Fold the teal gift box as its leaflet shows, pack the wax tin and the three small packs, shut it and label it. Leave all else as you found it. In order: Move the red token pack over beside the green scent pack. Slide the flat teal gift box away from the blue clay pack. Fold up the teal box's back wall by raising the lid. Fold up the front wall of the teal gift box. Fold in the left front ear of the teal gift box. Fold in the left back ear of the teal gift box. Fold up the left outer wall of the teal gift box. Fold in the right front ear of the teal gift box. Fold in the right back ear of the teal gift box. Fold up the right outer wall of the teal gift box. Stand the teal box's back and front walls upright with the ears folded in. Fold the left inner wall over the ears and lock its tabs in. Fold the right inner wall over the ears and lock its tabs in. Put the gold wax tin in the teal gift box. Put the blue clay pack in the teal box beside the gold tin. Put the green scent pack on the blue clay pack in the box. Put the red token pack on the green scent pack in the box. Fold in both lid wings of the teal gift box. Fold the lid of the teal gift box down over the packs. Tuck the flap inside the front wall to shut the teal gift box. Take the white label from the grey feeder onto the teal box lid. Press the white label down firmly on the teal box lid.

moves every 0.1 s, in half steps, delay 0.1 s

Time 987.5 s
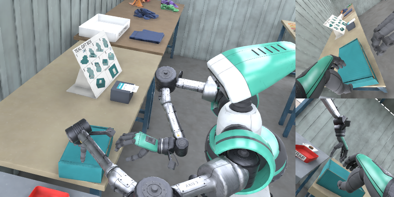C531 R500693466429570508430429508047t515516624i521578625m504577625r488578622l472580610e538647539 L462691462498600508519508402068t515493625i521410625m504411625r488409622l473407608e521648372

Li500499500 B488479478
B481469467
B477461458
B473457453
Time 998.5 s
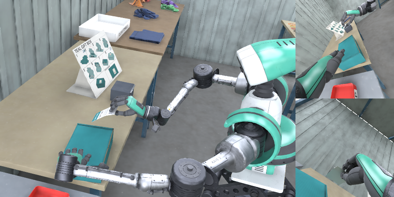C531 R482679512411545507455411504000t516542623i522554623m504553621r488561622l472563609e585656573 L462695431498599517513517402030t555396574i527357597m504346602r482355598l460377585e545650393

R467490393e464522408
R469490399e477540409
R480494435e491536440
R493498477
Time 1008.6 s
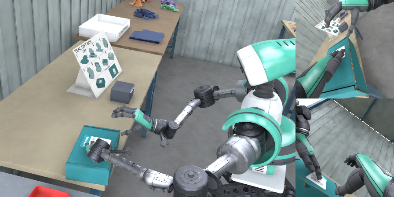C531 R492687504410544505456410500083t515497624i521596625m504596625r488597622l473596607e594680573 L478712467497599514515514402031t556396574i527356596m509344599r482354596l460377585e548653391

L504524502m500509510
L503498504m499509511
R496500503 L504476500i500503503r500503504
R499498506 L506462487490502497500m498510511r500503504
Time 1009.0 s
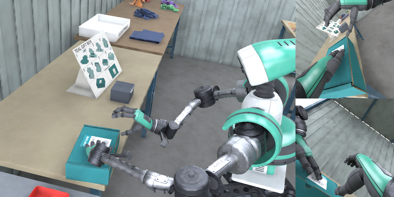C531 R492687504410544505456410500083t515497624i521596625m504596625r488597622l473596607e594680573 L478713467497599515515515402032t556396574i526356596m507344599r482354595l460377585e548653390

R501494512 L508454469i500500501r500501501
R502490519 L512452439498500499500i500499499m498503502
R504488524 L515454418503500499500m498495495r500499499
R502490528 L516460410i500499498m499493493
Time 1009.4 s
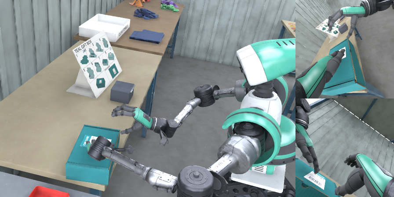C531 R492687507410544506456410500083t515497624i521596625m504596625r488597622l473596607e595680574 L480704461498599512515512402027t556396574i527356597m506354609r482356598l460377585e551650387

R502490528 L518460411504502500500i500498497
R502490528 L518460411i500498497
R502490528 L518460411504500500500
R502488528e509488522 L516462410
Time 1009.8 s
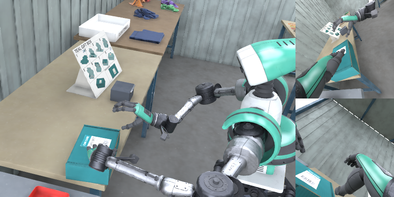C531 R493684513410544505456410500083t515497624i521596625m504596625r488597622l473596607e598678580 L484695440497599515514515402029t556396574i526359600m504347603r482355598l460377585e563645378

R501488525e506486520 L516466421503500499500
L509480453503500499500
R500500504
L500500500
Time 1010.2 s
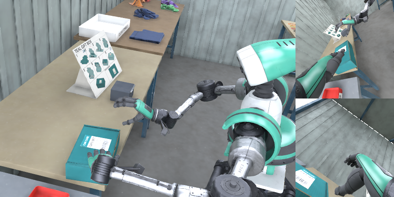C531 R493682517410544506456410500084t515497624i521596625m504596625r488597622l473596607e598676583 L486689428497598517514518403029t556396574i526359600m504347602r482355598l460377585e568644375

hold
hold
hold
R503498499
R504498500
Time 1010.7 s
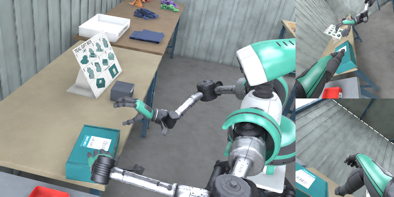C531 R493682517410544505456410500084t515497624i521596625m504596625r488597622l473596607e598676583 L486689428497598517514517403029t556396574i526359600m504347602r482355598l460377585e568644375

R504498500
hold
hold
hold
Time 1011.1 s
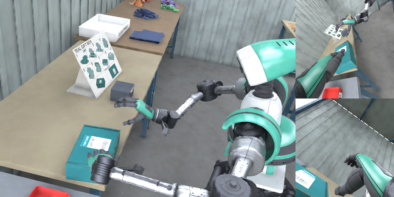C531 R493682517410544505456410500084t515497624i521596625m504596625r488597622l473596607e599676583 L486689428497598517514517403029t556396574i526359600m504347602r482355598l460377585e568644375

L494512544496500500500
L491526589492502498500
L490534617490504497500
L489534616489502499500
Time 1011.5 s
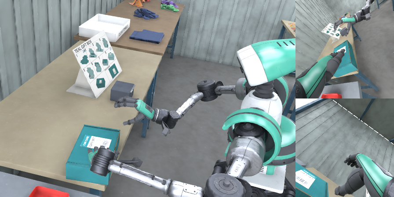C531 R493682517410544506456410500084t515497624i521596625m504596625r488597622l473596607e599676583 L485694441499599513513513402029t556396574i526359600m504347602r482355598l460377585e561646379

L491534611491502500500
L493536599494502499500e450512540
L497546576496500500500e462508533
L499552553e475512524
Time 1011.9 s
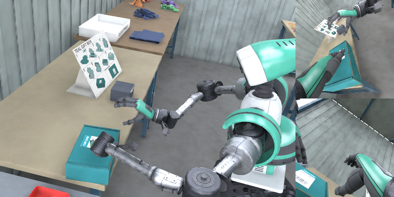C531 R493682517410544505456410500084t515497624i521596625m504596625r488597622l473596607e598677583 L483702461500600507513507401029t556396574i526359600m504347602r482355598l460377585e551649387

L504556529
L503550512
L501546503
L500542500i501498497m500501501
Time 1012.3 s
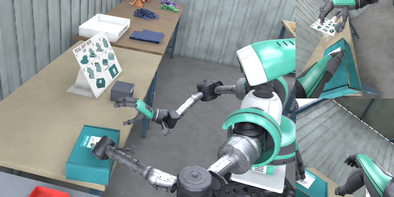C531 R494682517410544505456410500084t515497624i521596625m504596625r488597622l473596607e599676583 L483710465499600508513508401030t556396574i526358599m505345600r482355597l460377585e550652388

L503536499i501498498r500500499
L499530502i500499499r500501501
L491524509i500500499r500503503
L482520518r500503504
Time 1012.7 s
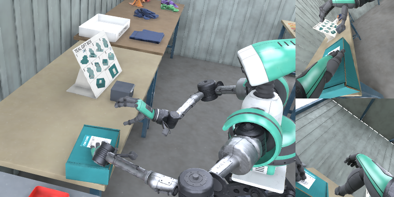C531 R494682516410544505456410500084t515497624i521596625m504596625r488597622l473596607e599676583 L483713466497599512513513402034t556396574i527354594m505341595r483352593l460377585e550653388

L477518520i500501501m498506508
L473518520i500502502m498507509
L473518520i499503503m498508510r499505506
L473518520487500496500i499503503m497509510r498506507
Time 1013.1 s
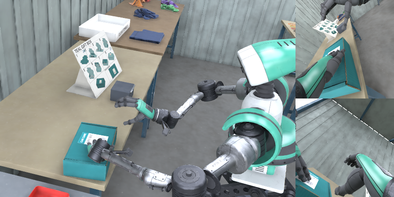C531 R494682517410544506456410500084t515497624i521596625m504596625r488597622l473596607e599676583 L478713470497599513512513402034t556396574i528354594m506341595r483352593l460377585e546654392

L473520518i499502501m497509511r498506507
L474522517i499501500m496510511r498506507
L482522509i498500498r498506507
L490522502i498500498m496511512r498507507
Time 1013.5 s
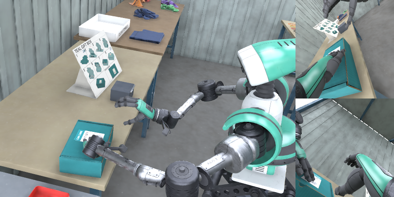C531 R494682517410544506456410500084t515497624i521596625m504596625r488597622l473596607e599676583 L473713474497599513511513402032t556396574i528355596m506343597r483354595l460377585e542656398

Li499499496r498507507
Lm496513514
L497520496i499498495m496511512r497507507
L497496496i500500501m495512513r497507508
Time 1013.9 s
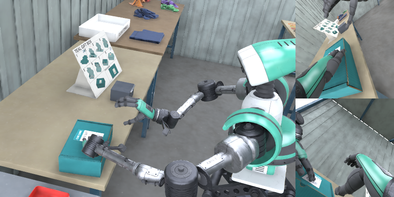C531 R494682517410544506456410500084t515497624i521596625m504596625r488597622l473596607e599676583 L473713475497599513511513402032t556396574i527355593m506344598r483354596l460377585e542656399

L497470496i500502503m495512513r497507508e493478505
L495448496i500502504m496513513e494472504
L497436496i500502503r500501502e495472502
L503430495m501499499r502496495
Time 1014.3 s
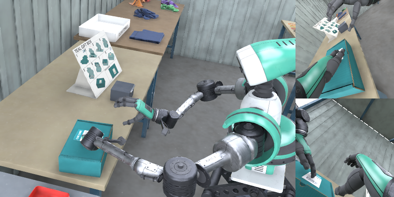C531 R493682517410544506456410500084t515497624i521596625m504596625r488597622l473596607e599676583 L472706474499600509512509401026t556396574i526355595m501356611r480361604l460377585e541654399

L508432488m503492492r502495494
L520442463m503490491
L534454434m502493493r500496495
L544462412
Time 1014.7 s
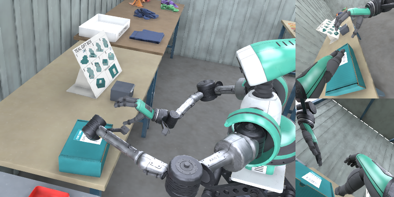C531 R493682517410544505456410500084t515497624i521596625m504596625r488597622l473596607e598676583 L475693469499600507512507401029t556396574i526356596m504348604r482359602l460377585e543649396

L550466404
L553466403r500497496
L550470411r500501500
L532480442r500497496
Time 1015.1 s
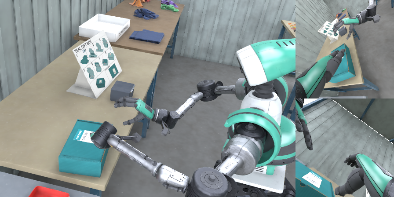C531 R493682517410544505456410500084t515497624i521596625m504596625r488597622l473596607e599676583 L486685448498600507513507401030t556396574i526356596m504347602r483359602l460377585e559646380

hold
L501500498
hold
hold
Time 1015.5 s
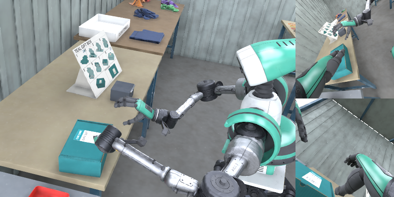C531 R493682517410544505456410500084t515497624i521596625m504596625r488597622l473596607e599677583 L488684445499600507512507401030t556396574i526356596m504347602r483358601l460377585e561645379

hold
hold
hold
hold
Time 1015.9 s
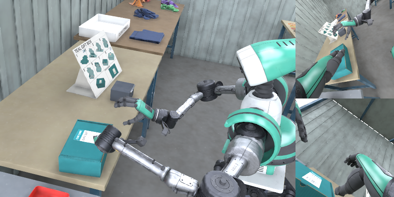C531 R493682517410544505456410500084t515497624i521596625m504596625r488597622l473596607e598677583 L488684445499600507512507401030t556396574i526356596m504347602r483358601l460377585e561645379

hold
hold
hold
hold
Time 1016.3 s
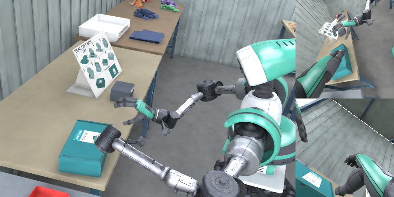C531 R493682517410544505456410500084t515497624i521596625m504596625r488597622l473596607e598677583 L488684445499600507512507401030t556396574i526356596m504347602r483358601l460377585e561645379

hold
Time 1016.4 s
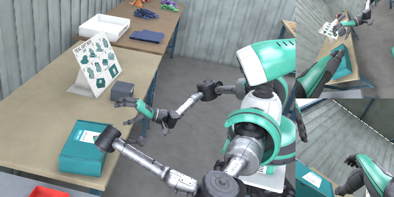C531 R493682517410544505456410500084t515497624i521596625m504596625r488597622l473596607e598677583 L488684445499600507512507401030t556396574i526356596m504347602r483358601l460377585e561645379

hold
hold
hold
hold
hold
hold
hold
Lr500501500
Lr500497496
done
